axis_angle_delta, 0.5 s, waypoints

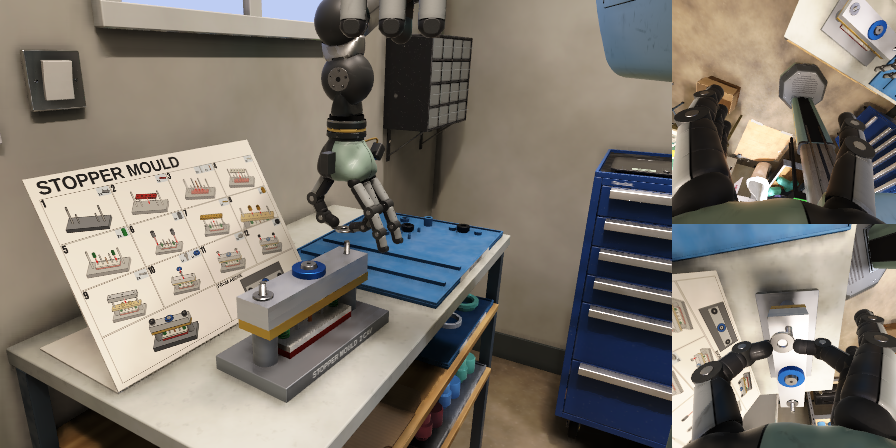R 459 -129 156, 1 0 -100, -90 43 -1, 21, tips 0 -21 129, 23 83 143, 0 17 130, -23 83 142. L 372 242 446, 0 0 -100, 0 -100 0, 126, tips 0 76 145, 23 -74 147, 0 -74 147, -23 -74 147. Base. Camera 355 640 418, 15 -94 -31, -99 -15 1

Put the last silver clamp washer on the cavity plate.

right position: -0.3 1.5 0.2; rotation: 0.12 0.12 -0.99 0.8; gripper: 0.6; thumb: 0.0 0.3 -0.1; index: 0.0 0.0 0.0; middle: 0.0 -0.5 -0.2; ring: 0.0 0.0 0.0
left position: 0.0 -0.1 0.0; rotation: 1.00 -0.10 -0.02 0.1
base: 0.0 0.0 0.0
